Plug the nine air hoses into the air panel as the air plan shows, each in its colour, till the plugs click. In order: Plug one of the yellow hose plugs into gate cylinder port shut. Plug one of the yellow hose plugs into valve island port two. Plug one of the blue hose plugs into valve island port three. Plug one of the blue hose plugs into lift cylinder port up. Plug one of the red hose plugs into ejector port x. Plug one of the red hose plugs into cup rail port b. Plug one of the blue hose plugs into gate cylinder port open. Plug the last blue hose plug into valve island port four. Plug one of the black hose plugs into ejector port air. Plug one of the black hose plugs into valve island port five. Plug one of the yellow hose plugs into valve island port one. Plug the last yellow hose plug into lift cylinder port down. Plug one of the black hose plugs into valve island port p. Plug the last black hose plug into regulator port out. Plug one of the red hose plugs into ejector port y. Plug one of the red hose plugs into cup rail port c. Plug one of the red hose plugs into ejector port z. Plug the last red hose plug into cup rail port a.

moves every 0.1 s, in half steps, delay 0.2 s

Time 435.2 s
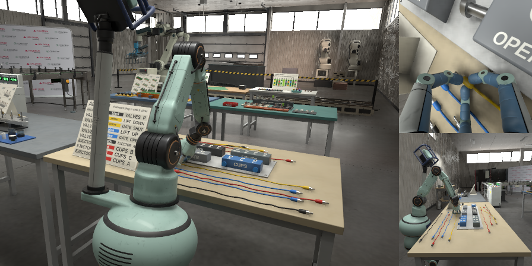C515 R476628575449582525574557465013t500486632i513507633m486507633e492501521

Rt500502499i492498496m507497496
Rt500502499i492497495m508497495
Ri491497495m509497495
hold
hold
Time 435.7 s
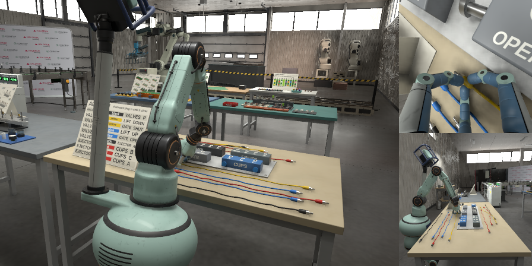C515 R476629575449582525574557464011t500488630i513505633m486506633e492501521

Ri491498494
R501496498
R504482498t500501501m509498494
R511466495m510498494
R517448493i490498494
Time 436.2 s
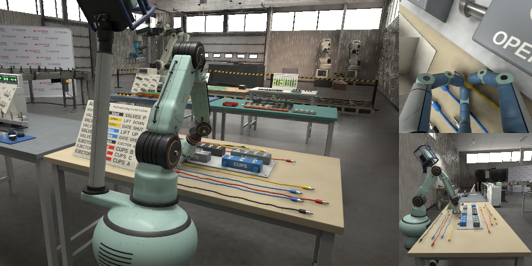C515 R476628575449582525574557465010t500489630i513505633m486506633e492500520

R524432495496500495500
R530422497490498480500i490499494
R532424501483498465500
R530440507476498455500
R532450513474500447500
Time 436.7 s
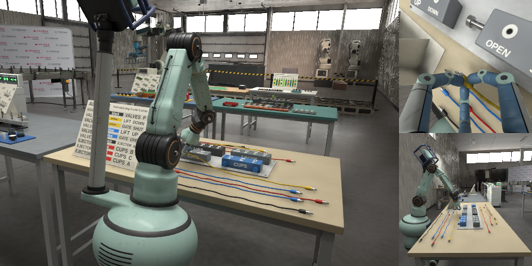C515 R482611574457588521579548462010t500489631i513505633m486506633e485491506

R533462519474500444500
R535470523472498443500t500500501
R537482527474498444500
R539490531475500442500t500499501
R540498534475500442500m511499493
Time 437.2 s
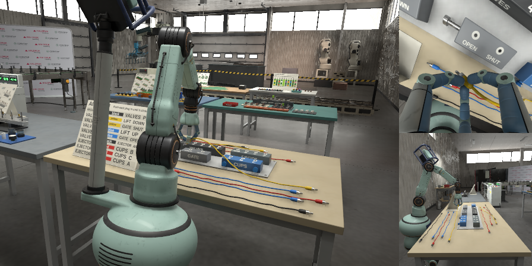C515 R493600577503600497591496458010t500489631i512505633m486506633e480491508

R541506535474498444500
R545514537474498444500
R541522535478498452500
R528530523487498471500
R515530511493498485500
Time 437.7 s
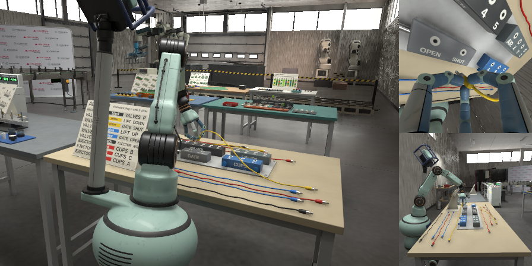C515 R506600586551583476575444466011t500488631i513505633m487506633e476504529

hold
R500506500500500497500
R500502500
hold
hold
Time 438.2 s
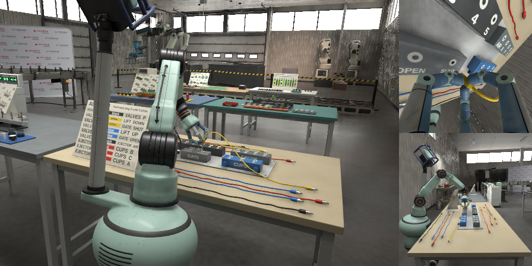C515 R509604588559576473569435469011t500488631i513505633m487506633e476507534

hold
R498506503499500494500
R495510504497500490500
R494512505498500489500
R494514505498500489500
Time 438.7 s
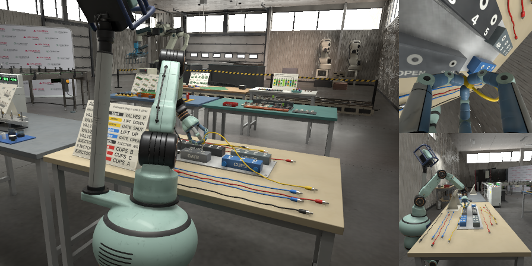C515 R509606588562573472566432469011t500488631i513505633m487506633e475509536

R495514506497500488500t500499501
R495512506497500488500
Ri489499494
R498502499
hold
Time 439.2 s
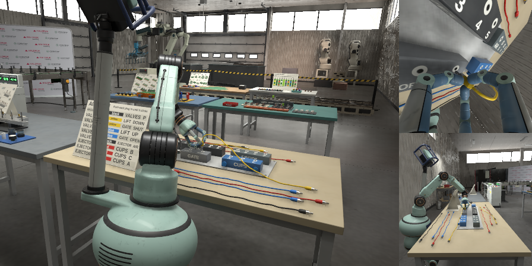C515 R508608590569566470559425471011t500487632i513505633m486506633e473513540

R500500500
hold
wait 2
R504502498505500504500
R510504497510500507500
R511504495513500509500
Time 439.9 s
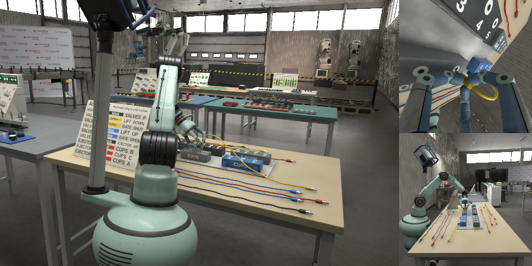C515 R508609590569567471560426470012t500487632i513505633m486506633e473513540

R510502497513502509500
R507504497
R503504500i489500493
R500504500
R500504500
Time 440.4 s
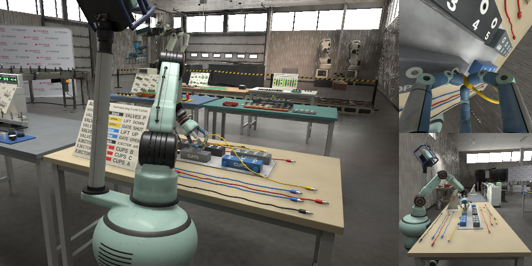C515 R510610589564573476564432463012t500487632i513505633m486506633e475510536

R500504500
R500506500
R500508500
R500500500i490499494
hold
